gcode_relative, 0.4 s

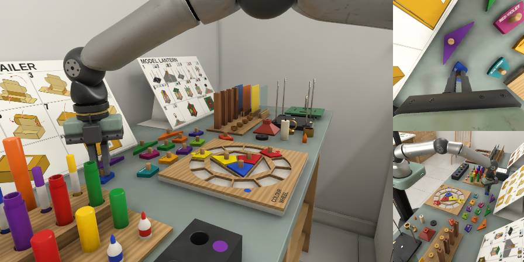R 732 174 805, 0 0 -100, -72 -70 0, 11. Base. Camera 284 486 1040, 50 -81 -29, -85 -52 -3

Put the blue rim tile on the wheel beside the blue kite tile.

G91 G1 X-12.5 Y-4.9 Z38.1 A0.0 B0.0 C4.3 S0.0
